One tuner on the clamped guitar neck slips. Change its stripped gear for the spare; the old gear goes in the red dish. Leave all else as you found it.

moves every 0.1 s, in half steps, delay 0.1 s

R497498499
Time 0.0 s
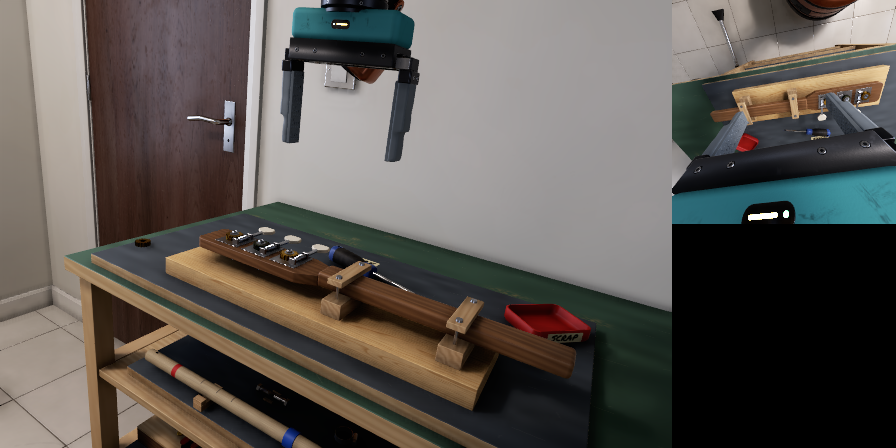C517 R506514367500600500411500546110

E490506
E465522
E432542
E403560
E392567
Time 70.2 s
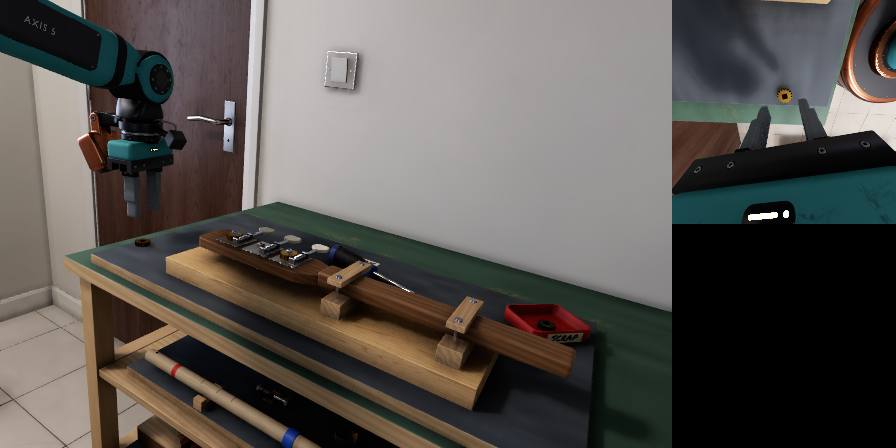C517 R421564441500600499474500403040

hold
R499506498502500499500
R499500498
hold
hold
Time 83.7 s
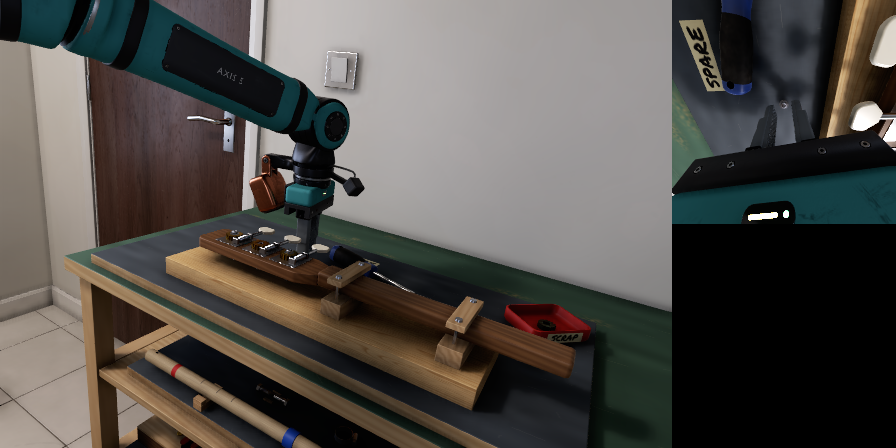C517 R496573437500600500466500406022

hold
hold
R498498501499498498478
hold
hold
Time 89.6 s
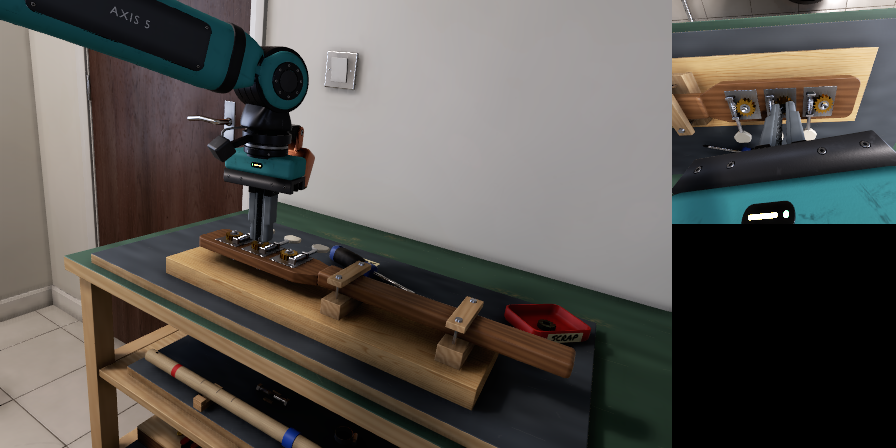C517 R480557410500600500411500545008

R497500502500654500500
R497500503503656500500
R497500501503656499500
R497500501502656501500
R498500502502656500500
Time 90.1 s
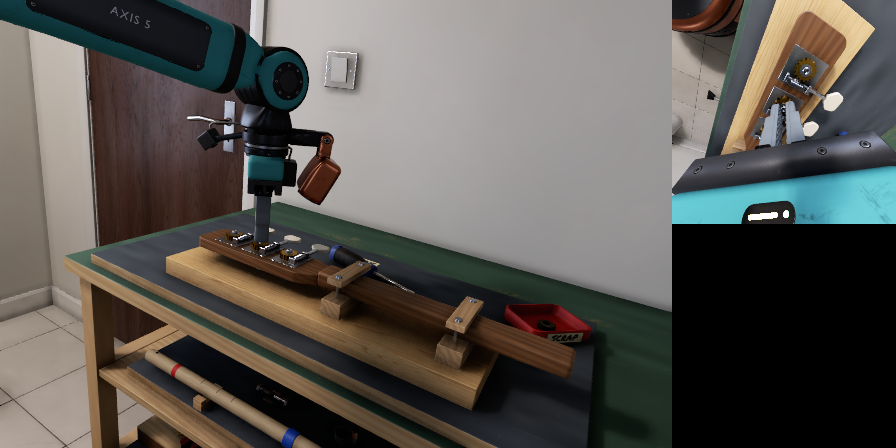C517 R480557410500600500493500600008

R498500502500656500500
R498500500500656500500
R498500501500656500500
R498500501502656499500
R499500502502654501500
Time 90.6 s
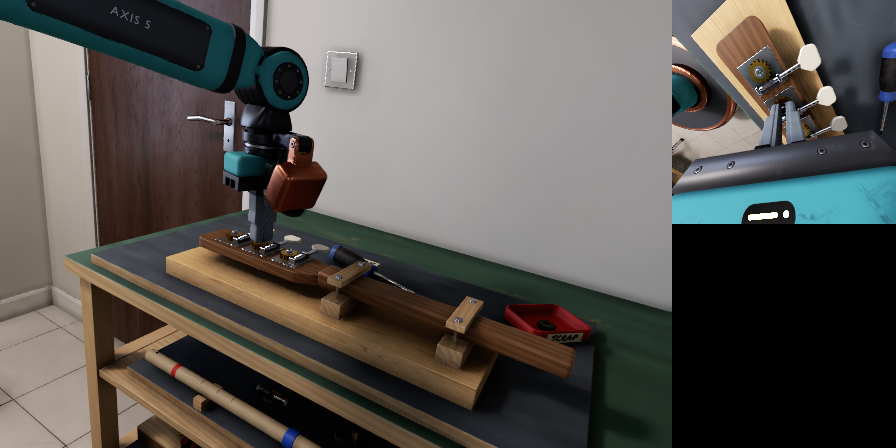C517 R480557410500600500582500557008

R497500501502654501500
R498500499502654501500
R498500500502648500500
R498500500500610500500
R498500501500566500500
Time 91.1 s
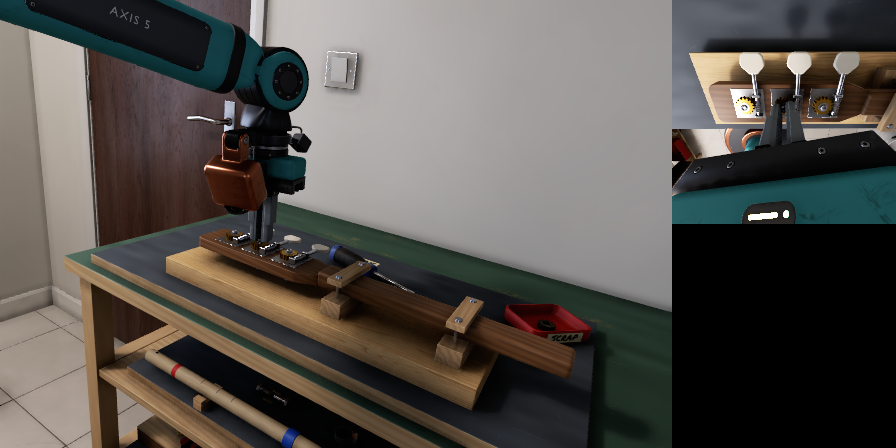C517 R480557410500600500592500461008

hold
hold
hold
hold
R499498498500500500500
hold
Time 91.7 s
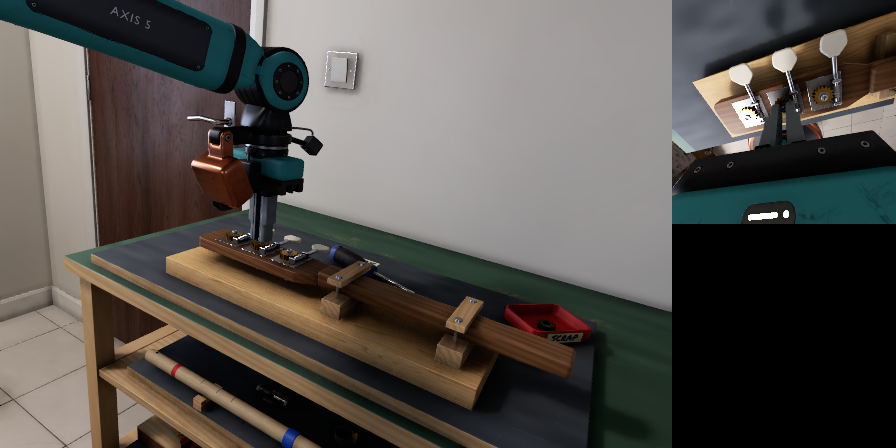C517 R480557410500600500582500443008

hold
hold
R497498499502456499510
R498498501502414499508
R498498501502376499500
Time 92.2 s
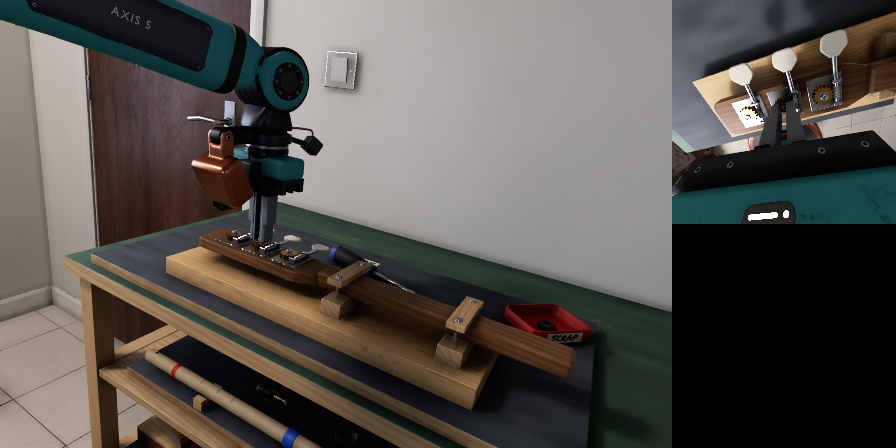C517 R480557410500600500584500446017

R498498501500358500500
R498498501500350500500
R498498500500346500500
R498498500500346500500
R498496499501346498500
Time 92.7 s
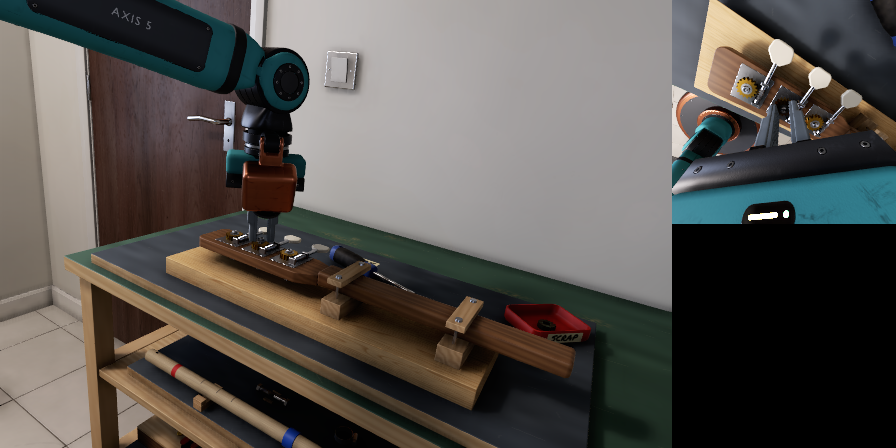C517 R480557410500600500595500532016

R497496498501344498500
R497496497501344499500
R496498498499344498500
R497498499499344498500
R498498498500344500500
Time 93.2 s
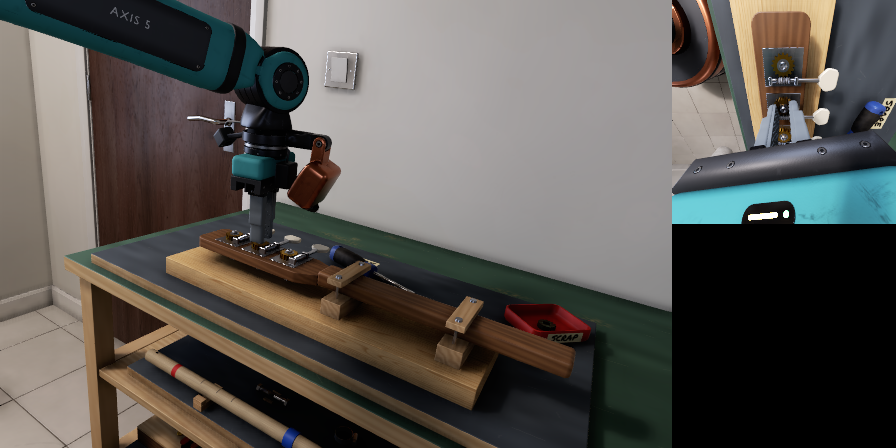C517 R480557410500600500521500598016

R498498498500344500500
R498498498500346500500
R498498499500346500500
R498498499500346500500
R499498499500344500500
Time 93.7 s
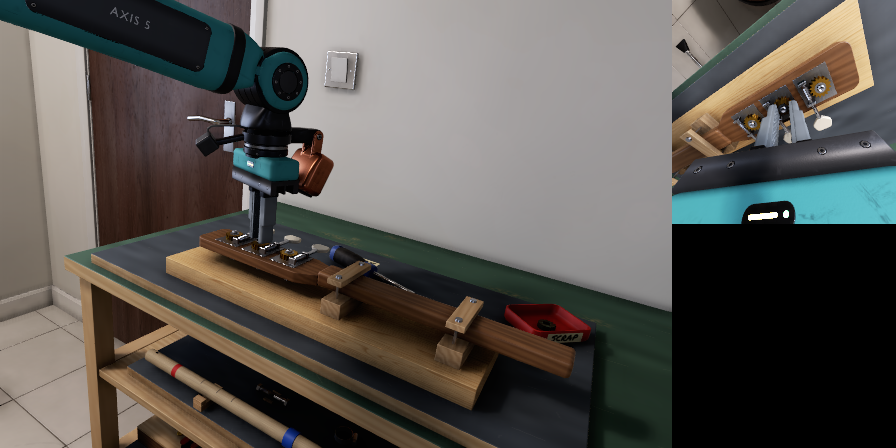C517 R480557410500600500427500568016

R497498499500344500500
R497496499500344500500
R498496498500344500500
R498498498500344500500
R499498498500344500500
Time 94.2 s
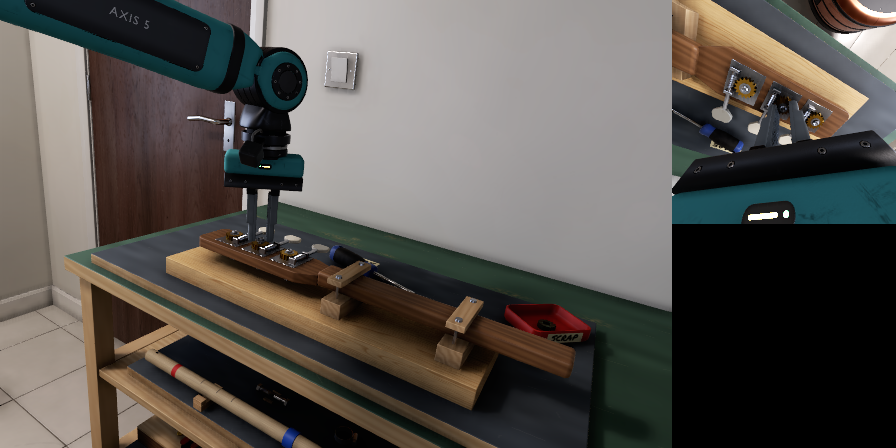C517 R480557410500600500404500472016

R498498499500344500500
R498498499500344500500
R499498498500346500500
R499498498500346500500
R500498498500348500500
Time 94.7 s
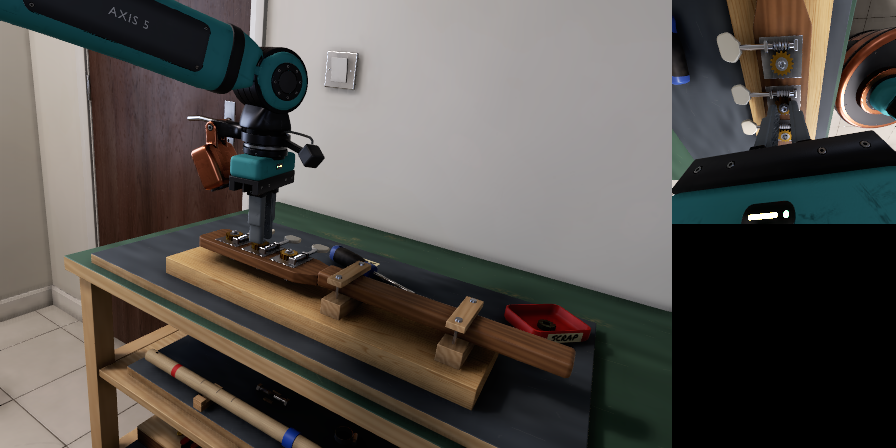C517 R480557410500600500475500403016

R498498500498382500500
R498496500498430500484
R498496499498504499500
R498498499500570500500
R498498499500618500500
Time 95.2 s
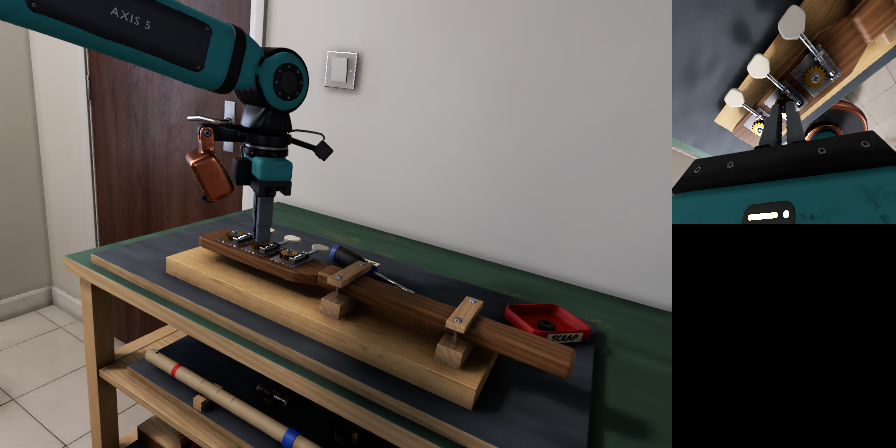C517 R480557410500600500542500409008

R498498499500642500500
R498498500500652500500
R498498498502654500500
R498498499502654500500
R497498499502654499500
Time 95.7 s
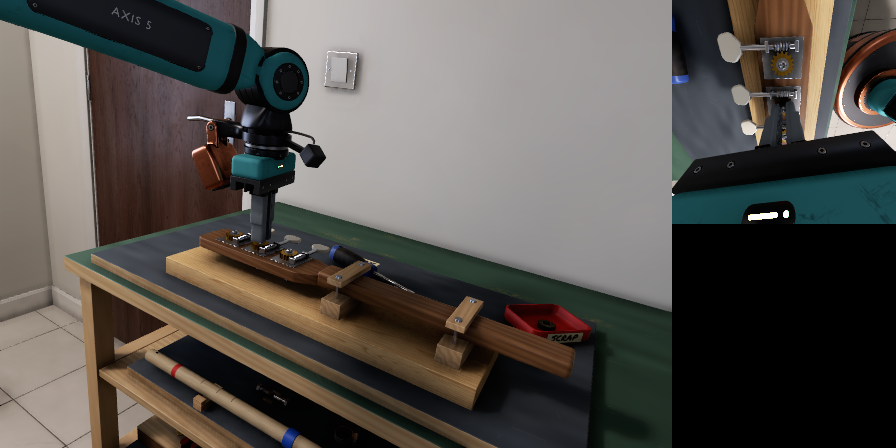C517 R480557410500600500457499410007

R497498500500656500500
R497498500500656500500
R496498500500656500500
R496498499500656500500
R496498500500656500500
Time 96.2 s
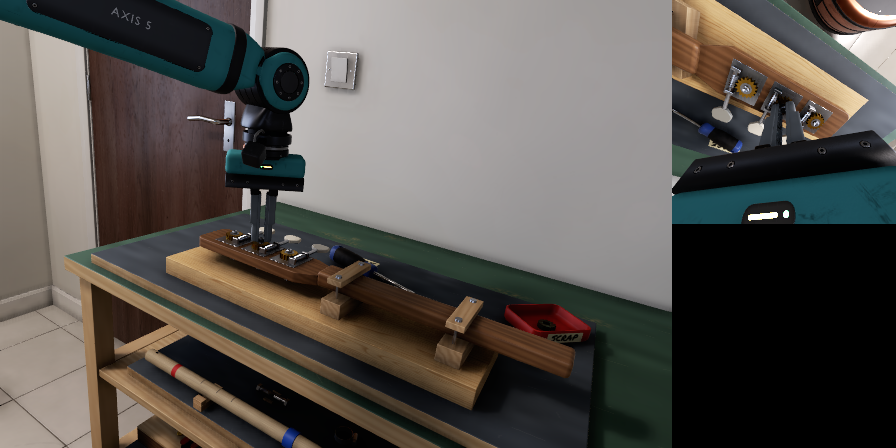C517 R480557410500600500400500490007

R496498500500656500500
R497498499500656500500
R497498499500656500500
R497498500500656500500
R497498500500654500500
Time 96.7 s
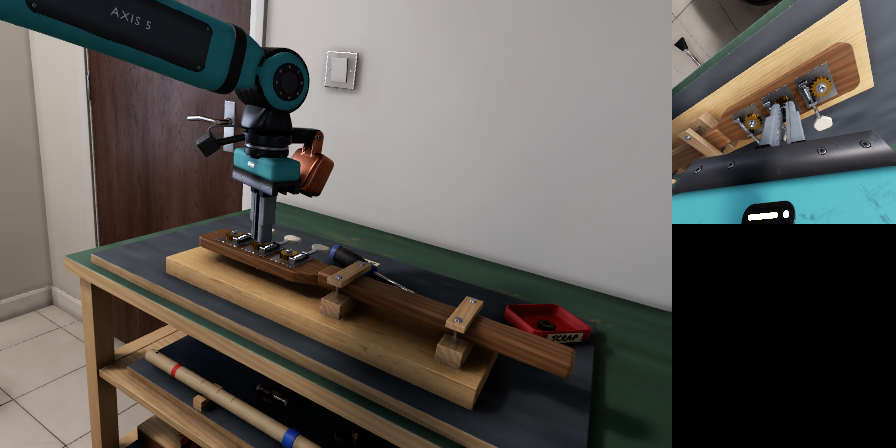C517 R480557410500600500441500581007

R497498501500654500500
R498498502500654500500
R498498500500656500500
R498498500500656500500
R498498501500656500500
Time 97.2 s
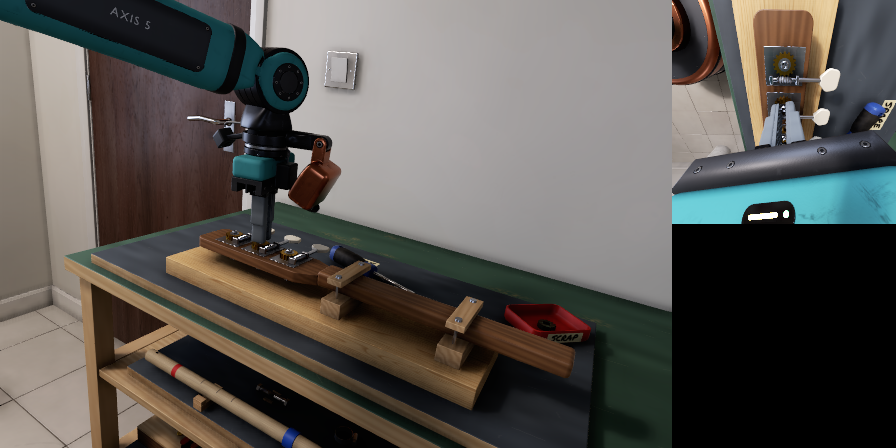C517 R480557410500600500539500592007

R497498499500656500500
R497498500500656500500
R497498501502656501500
R498498499502656501500
R498498500502652500500
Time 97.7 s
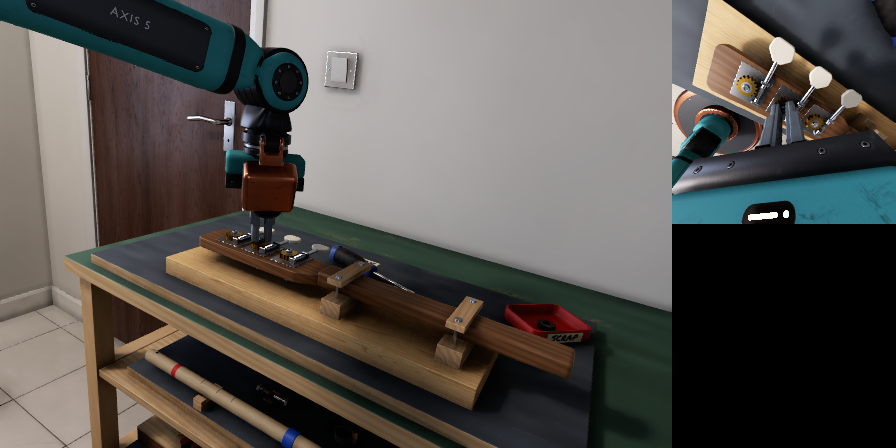C517 R480557410500600500599500513007

R498498500502618500500
R498498501500574500500
hold
hold
hold
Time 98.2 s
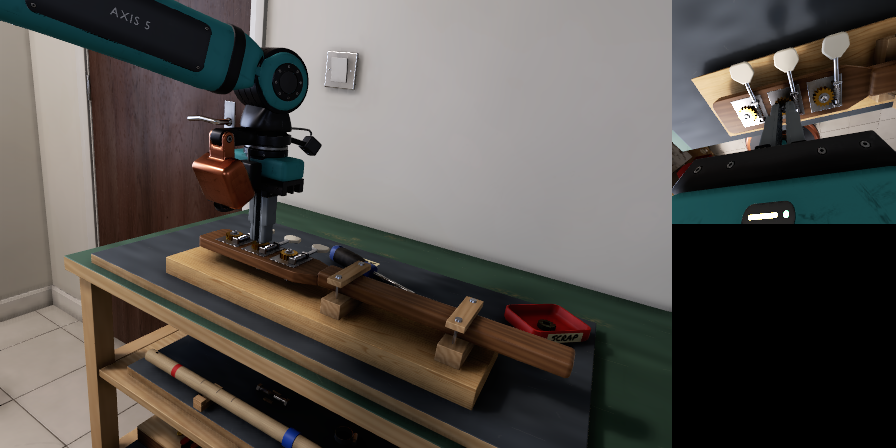C517 R480557410500600500583500445007

hold
R497498499502452499510
R498498501502406499509
R498498501500368500500
R499498498500352500500
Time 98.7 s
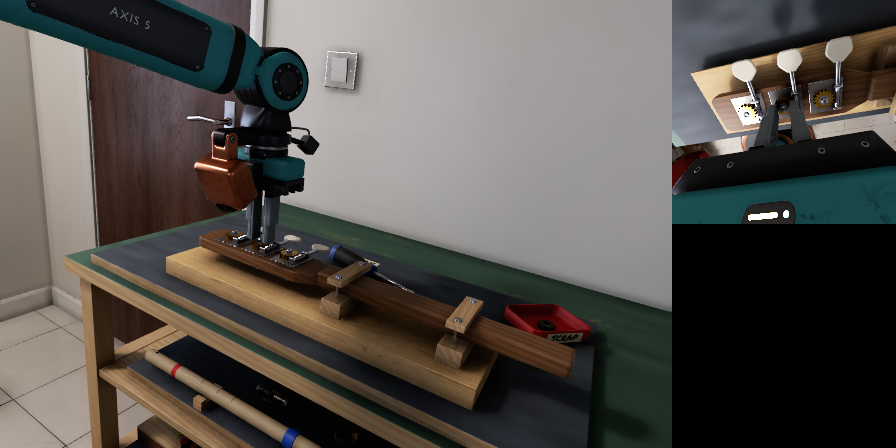C517 R480557410500600500591500458017

R500498498500346500500
R498498498500346500500
R498498500500344500500
R497496501501344498500
R497496501501344498500
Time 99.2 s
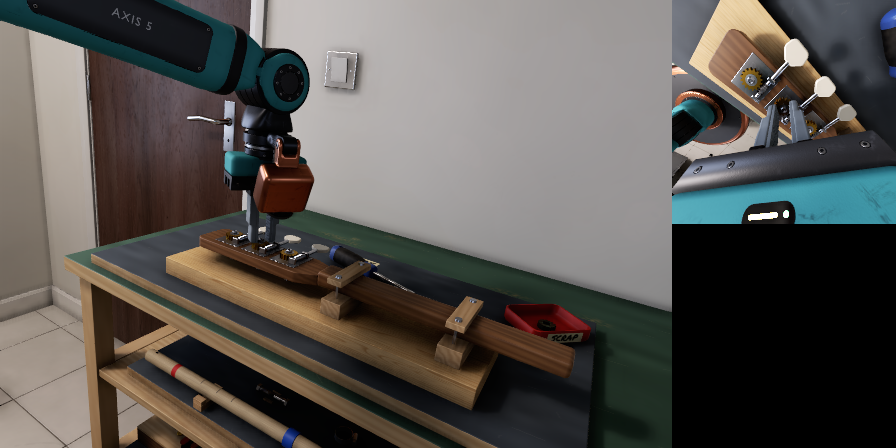C517 R480557410500600500584500554016

R496496499501344499500
R496498498500344500500
R497498499500344500500
R498498498500346500500
R498498498500346498500
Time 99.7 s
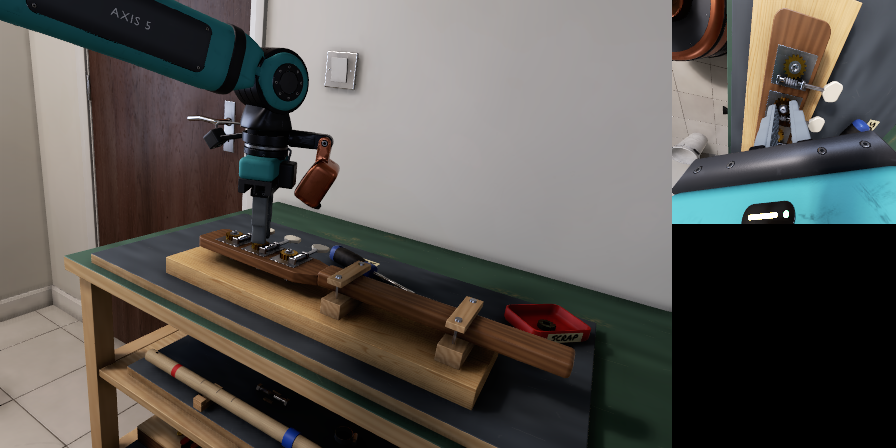C517 R480557410500600500496500600016

R499498498500346498500
R498498499500344500500
R498498499500344500500
R499498498500344500500
R498496496500344500500
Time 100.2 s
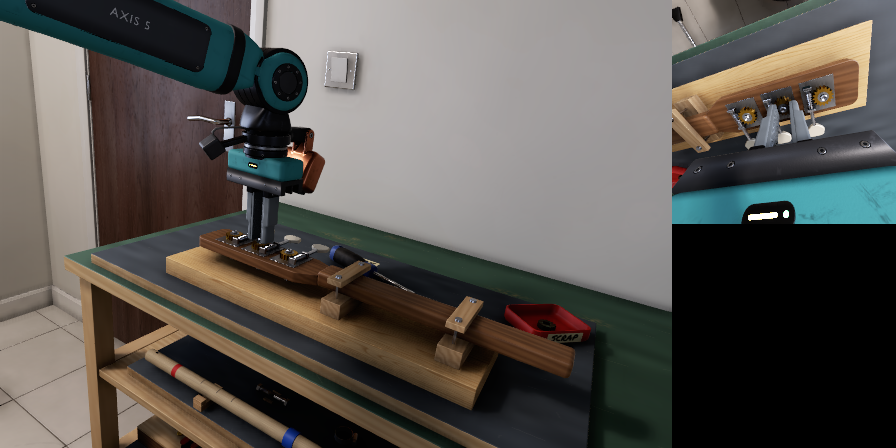C517 R480557410500600500412500548016

R497496497500344500500
R498498498500344500500
R498498500500344500500
R498498499500344500500
R498498499500346500500
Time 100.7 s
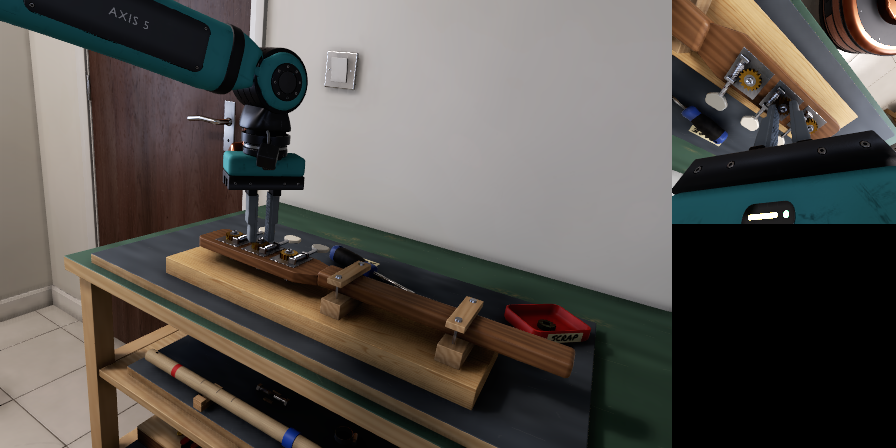C517 R480557410500600500414500449016

R499498499500346500500
R499498498500346500500
R499498498500344500500
R500498498500352500500
R500496498498390500500
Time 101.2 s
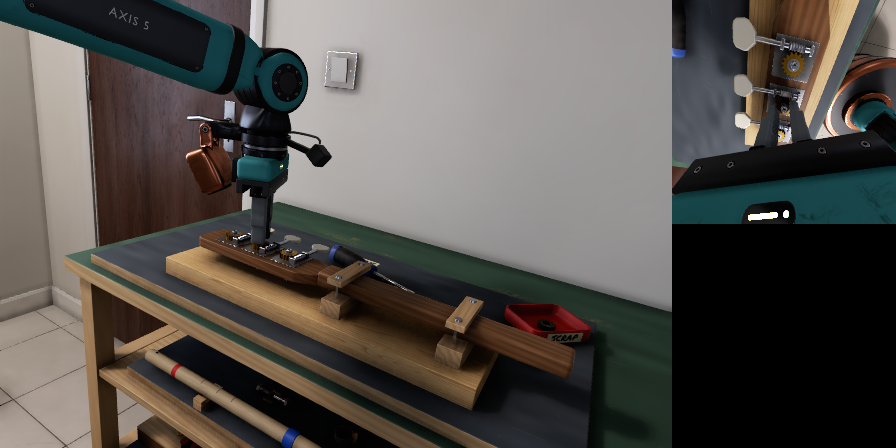C517 R480557410500600501499501400016

R498496500498442500484
R498498499498518499500
R498498499500582500500
R496498498500626500500
R496498499500646500500
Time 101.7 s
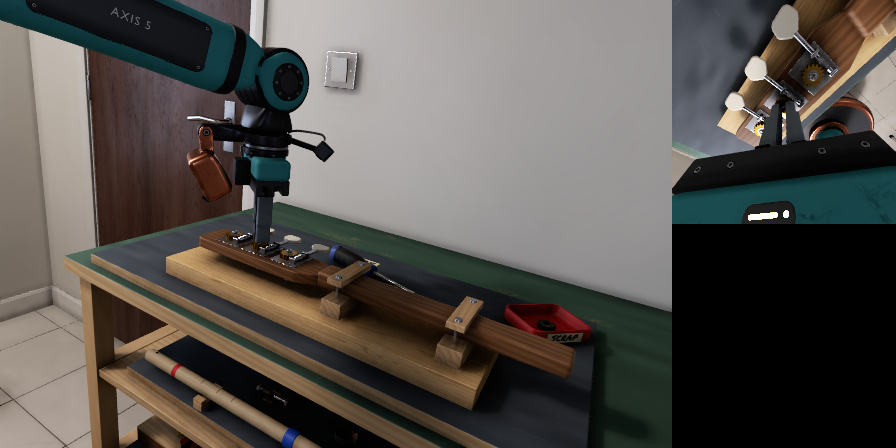C517 R480557410500600500530500405007

R496498500500652500500
R496498500502654500500
R496498499502654499500
R497498499502654499500
R497498500500656500500
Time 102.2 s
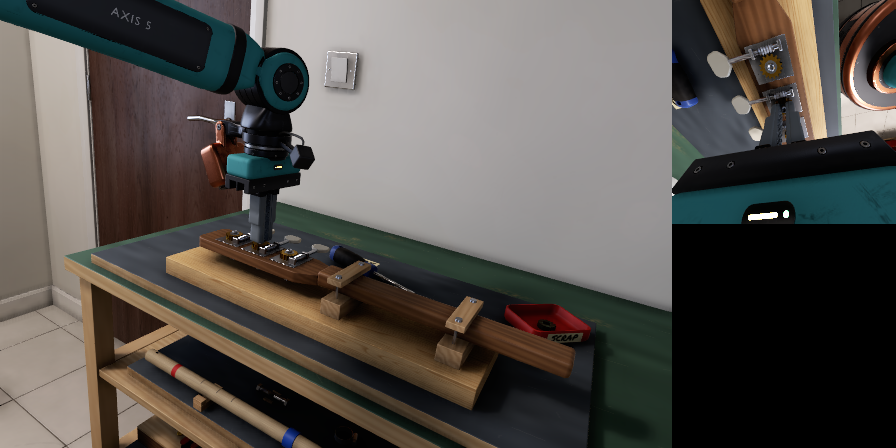C517 R480557410500600500437500423007

R497498500500656500500
R496498500500656500500
R496498501501656498500
R496498500500656500500
R496498501500656500500
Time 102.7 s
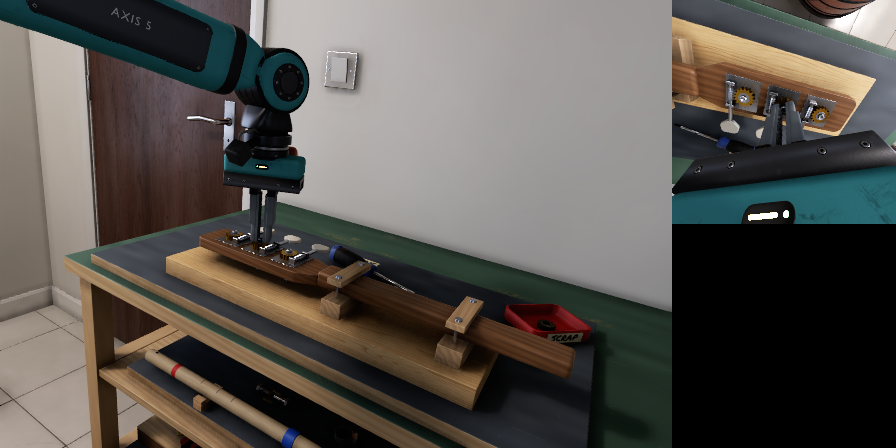C517 R480557410500600500401500515007

R496498501502656499500
R497498499502656499500
R497498500501654499500
R497498501500654500500
R497498501500656500500
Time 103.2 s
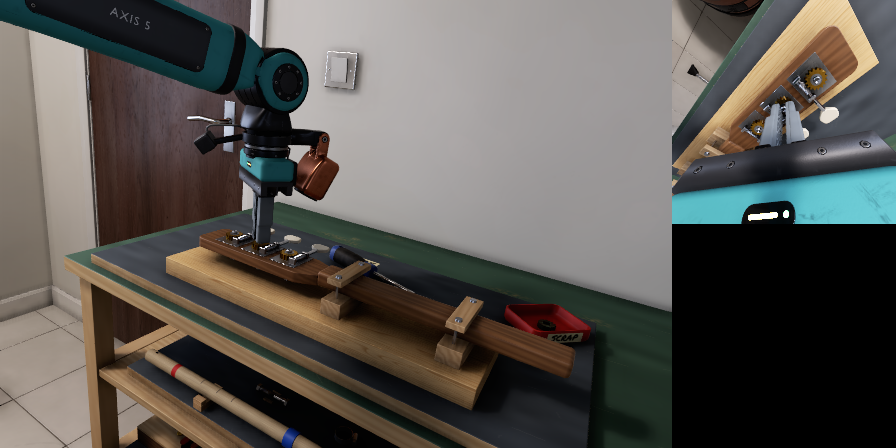C517 R480557410500600500463500593007

R498498502500656500500
R498498500500656500500
R498498500500656500500
R498498501502656499500
R497498500500656500500
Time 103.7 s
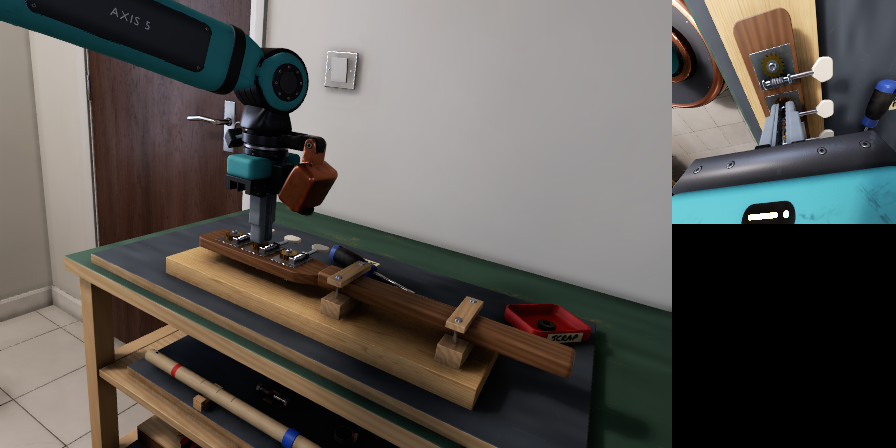C517 R480557410500600500561500580007

R497498500502656501500
R498498499502656501500
R498498499502654501500
R498498500502648500500
R498498500500610500500
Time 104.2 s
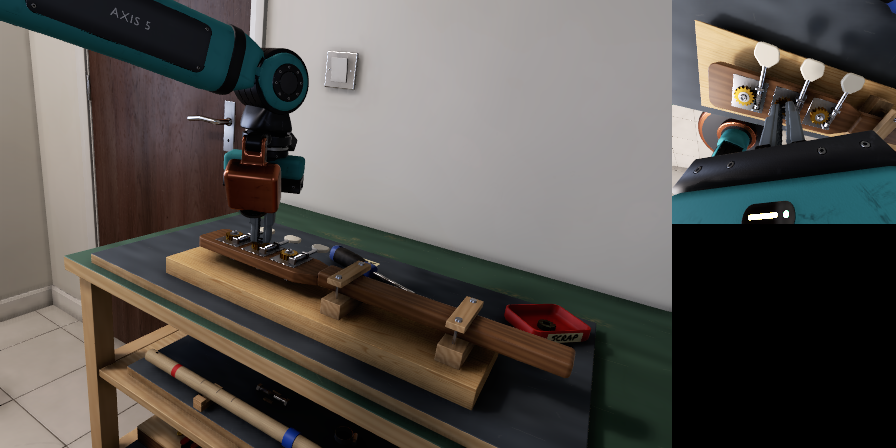C517 R480557410500600500599500488007

hold
hold
hold
hold
hold
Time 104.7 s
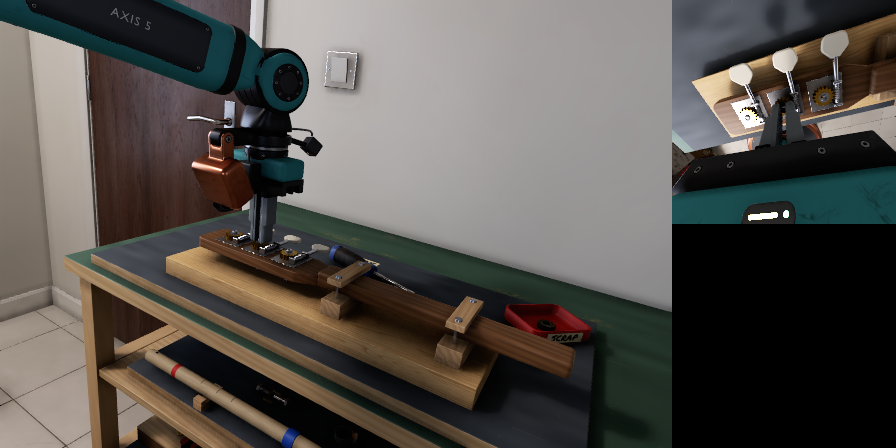C517 R480557410500600500583500444007

R497498499500454500510
R497498499500408500509
R497498499500368500500
R499498498500352500500
R498498499500346500500
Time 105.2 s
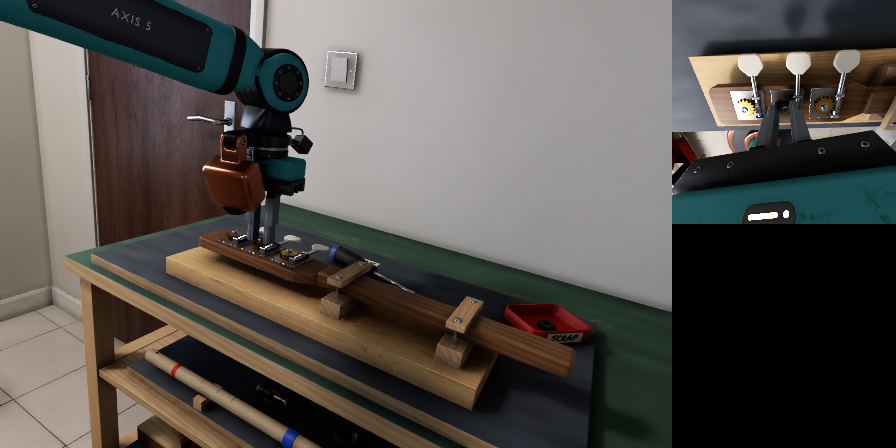C517 R480558410500600500597500476016

R498498500500346500500
R498498500500344500500
R498498499500344500500
R498496499501344498500
R497496500501344499500
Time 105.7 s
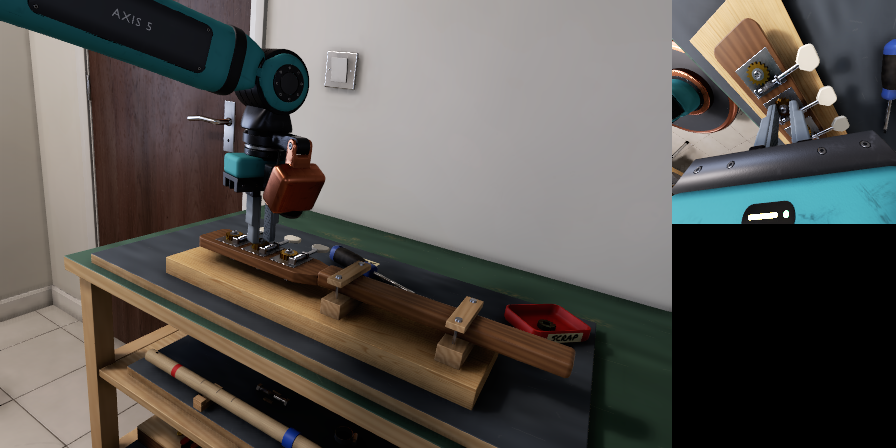C517 R480558410500600500571501570016

R497496499502344499500
R497498499500344500500
R498498498500346500500
R498498498500346500500
R498498500500346500500
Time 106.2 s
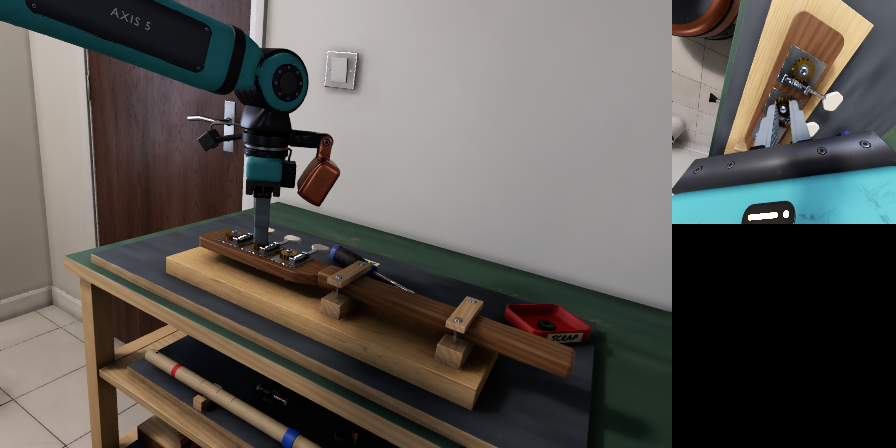C517 R480557410500600500476500597016

R496498498500344500500
R497498498500344500500
R497498497500344500500
R499498498500344500500
R499498498500344500500
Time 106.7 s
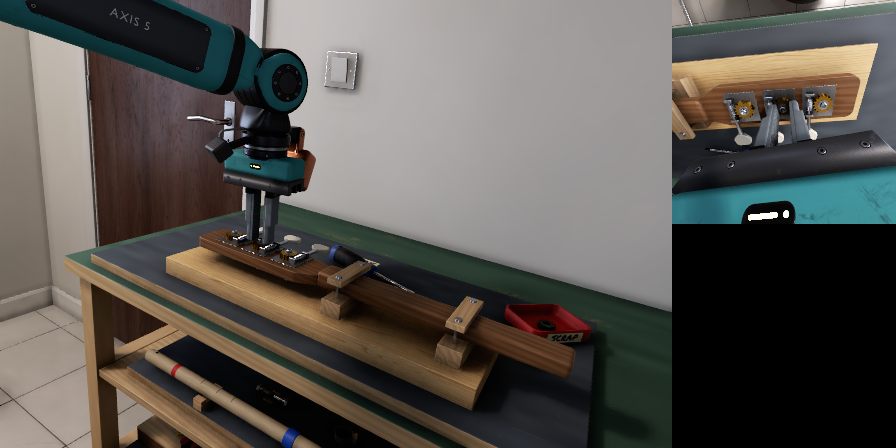C517 R480558410500600500404500529016

R500498498500344500500
R498496498500344500500
R498496499500344500500
R498496499500346500500
R499498499500346500500
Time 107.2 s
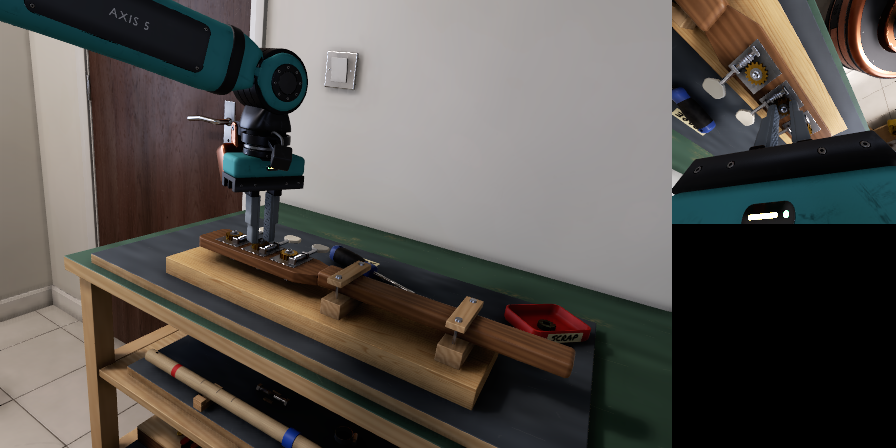C517 R480557410500600500426500432016

R499498498500346500500
R499498498500344500500
R498498500500352500500
R498498500498390500500
R498498500498442500484
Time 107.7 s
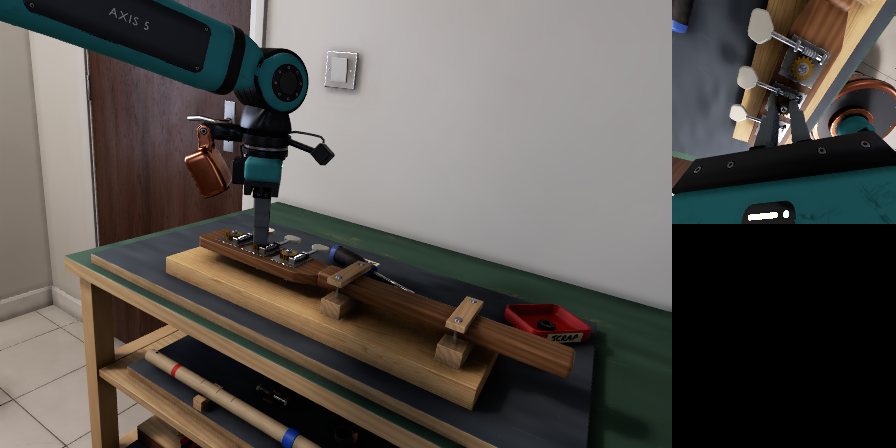C517 R480557410500600501520501402016

R498498499500518500500
R498498499500582500500
R498498499500626500500
R498498499500644500500
R498498498500652500500
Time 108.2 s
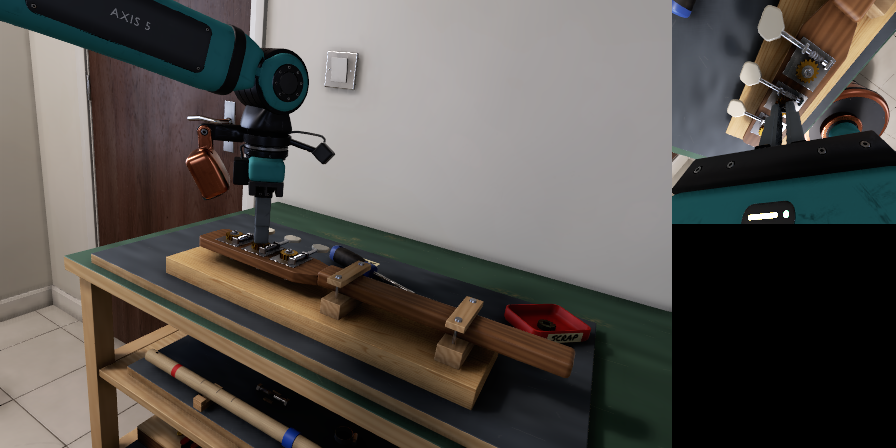C517 R480558410500600500512500401007

R498498498500654500500
R498498499502656499500
R497498499502656499500
R497498500502656499500
R496498499500656500500
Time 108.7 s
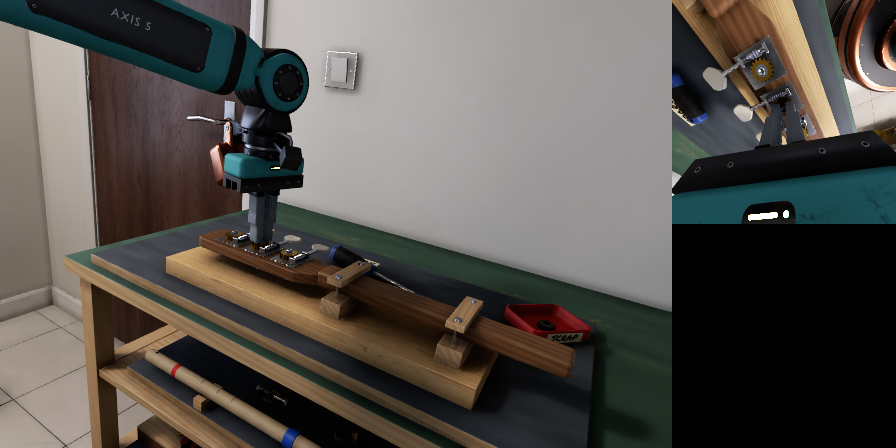C517 R480558410500600500422500437007

R496498498500656500500
R496498499500656500500
R496498500500654500500
R496498501500654500500
R497498499500654500500
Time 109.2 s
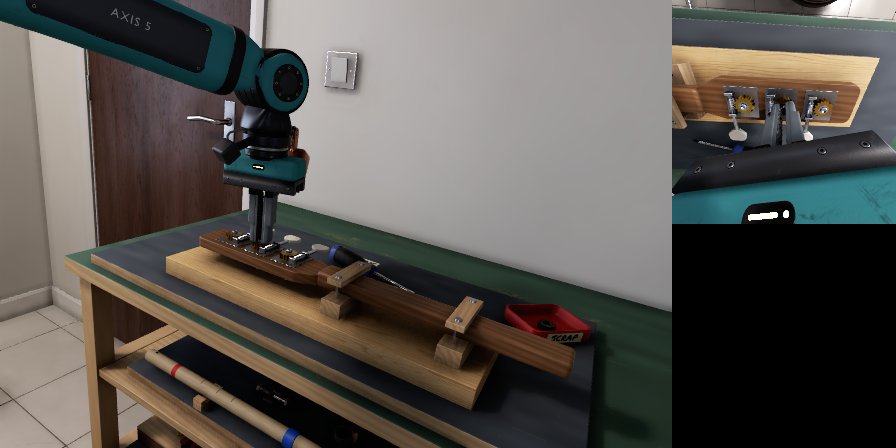C517 R480558410500600500406500535007

R497498499500656500500
R497498500500656500500
R497498501500656500500
R497498501500656500500
R498498500500656500500
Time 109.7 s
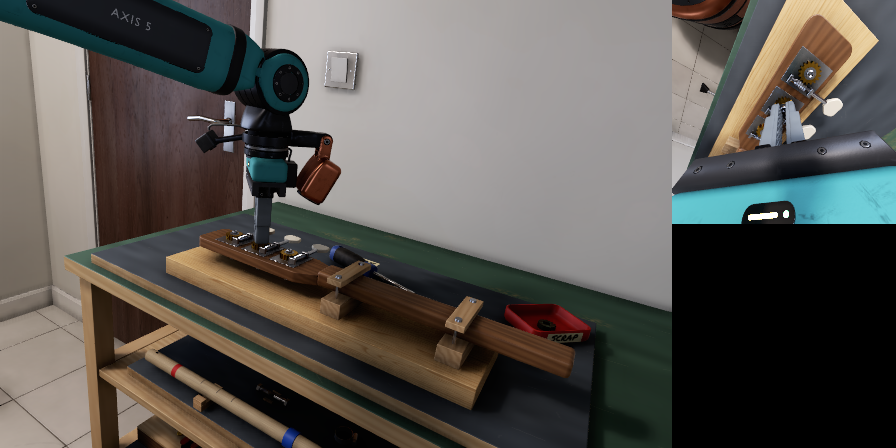C517 R480558410500600500482500598007

R498498500500656500500
R498498500500656500500
R497498499500656500500
R497498500500656500500
R497498500500656500500
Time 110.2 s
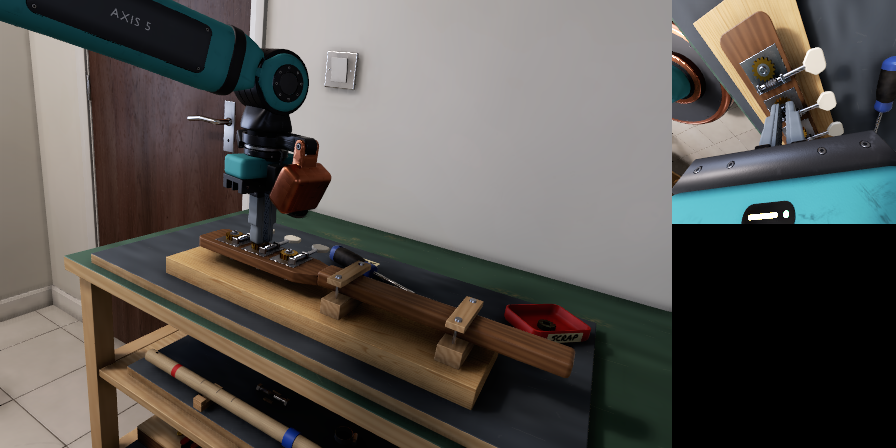C517 R480558410500600500576500565007

R498498499500654500500
R498498499500654500500
R498498500502648500500
R498498500502610500500
hold
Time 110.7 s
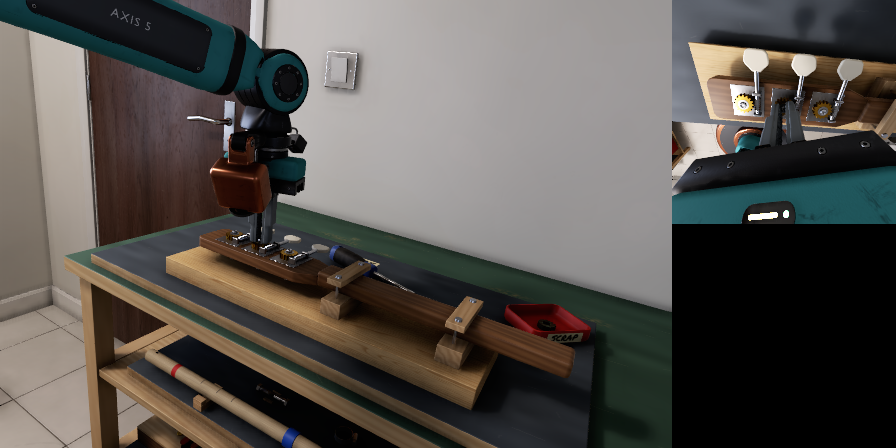C517 R480558410500600500595500469007

R497498499500528500500
hold
hold
hold
hold
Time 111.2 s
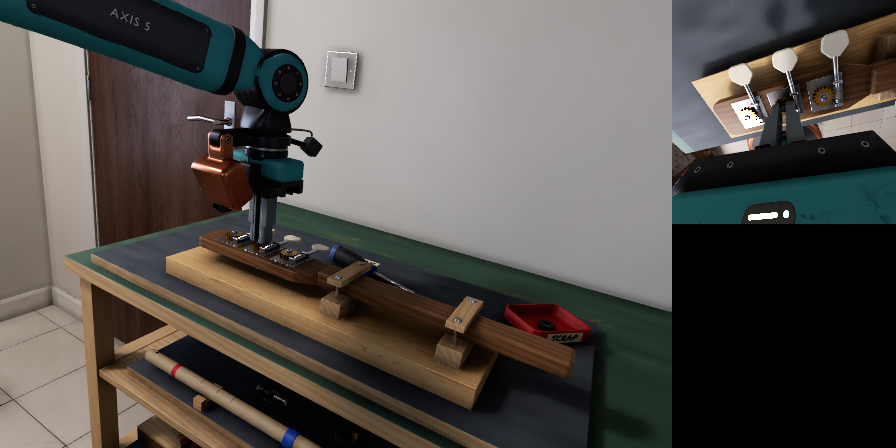C517 R480558410500600500583500444007

R499498498500454500510
R499498498500408500509
R497498499500368500500
R498498501500352500500
R498498500500348500500
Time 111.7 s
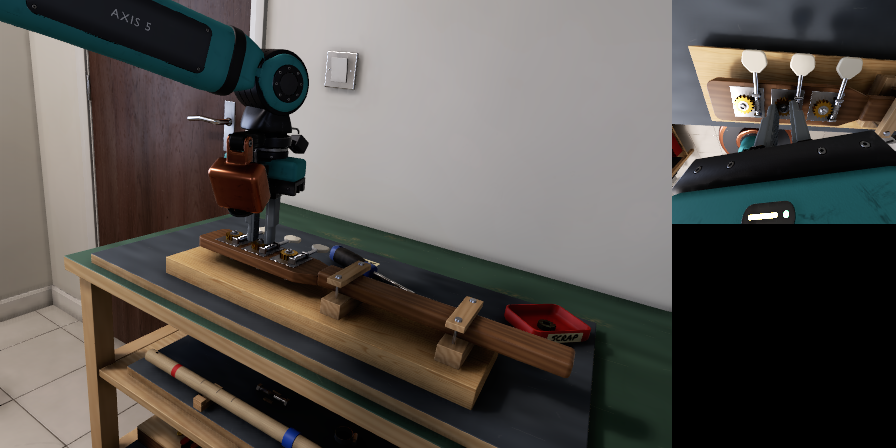C517 R480558410500600500599500486016

R498498500500346500500
R498498500500346500500
R498496499501344498500
R498496499501344498500
R499498499501344499500
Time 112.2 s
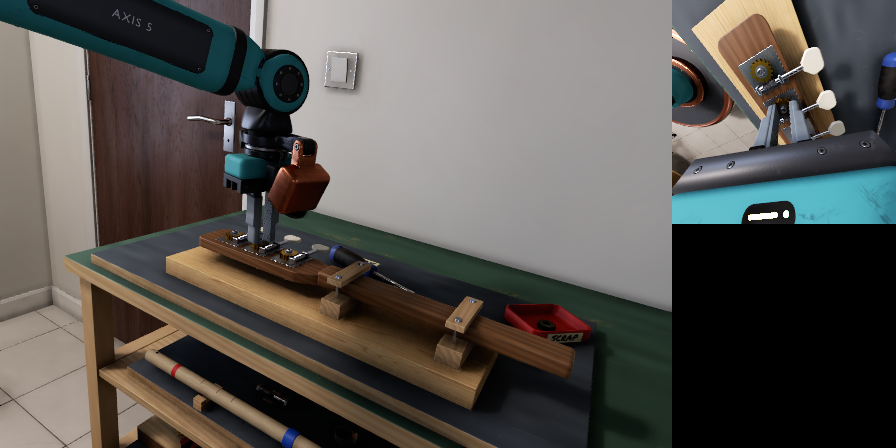C517 R480558410500600500564500577016

R497498499500344500500
R497498499500344500500
R496498499500344500500
R496498498500344500500
R497498497500346498500
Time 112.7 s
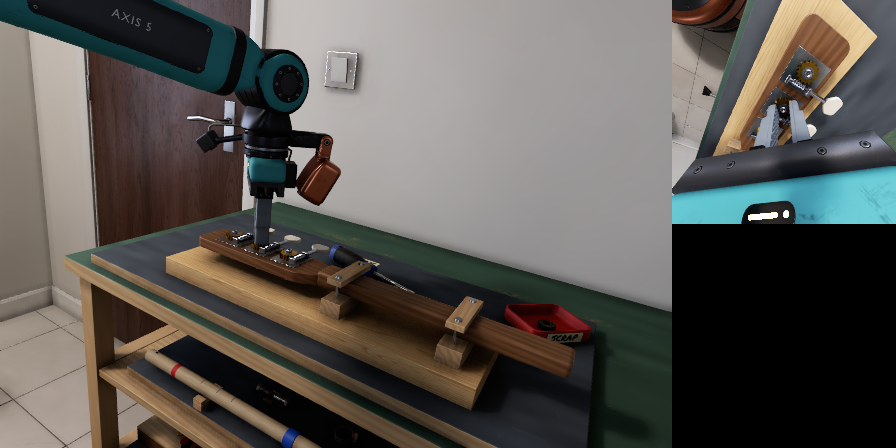C517 R480558410500600500466500594016

R498498499501346498500
R498496499500346500500
R499496498500344500500
R499498498500344500500
R499498498500344500500
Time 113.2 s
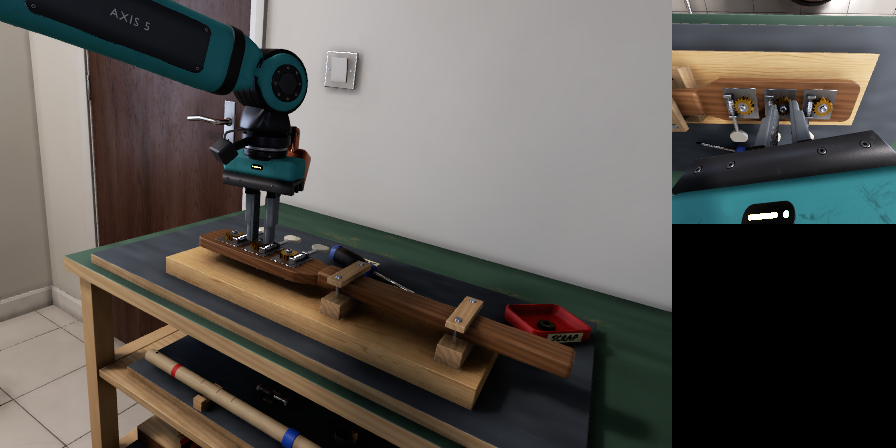C517 R480558410500600500402500519016

R498498498500344500500
R498498498500344500500
R499498497500344500500
R498498499500344500500
R499498499500344500500
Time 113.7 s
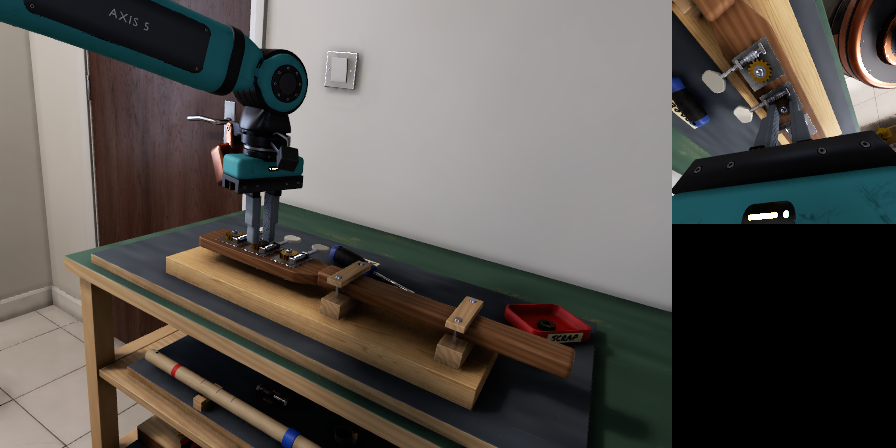C517 R480558410500600500434500425016

R499496498500344500500
R499496498500346500500
R500496498500352498500
R498498500498390498500
R498498500498442500484
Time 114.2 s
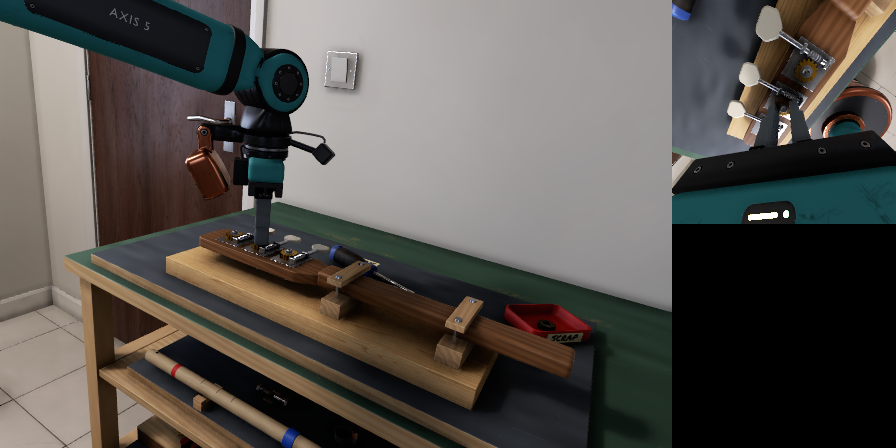C517 R480558410500600501529501404016

R498498499500518500500
R498498499500582500500
R498498499500626500500
R498498499500646500500
R498498500500652500500
